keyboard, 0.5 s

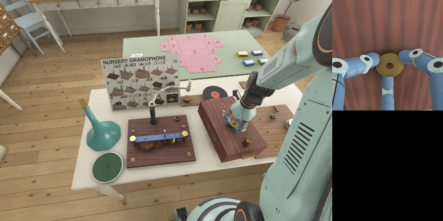R 311 614 369, 0 100 -1, 93 0 -36, 30, tips 0 -21 145, 23 13 147, -19 11 145. Base. Head -8 54. Camera 759, 0 81 59, 100 0 0

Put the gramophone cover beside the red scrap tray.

> f5 w3 x15 thumb 0 -1 1 middle -1 1 1
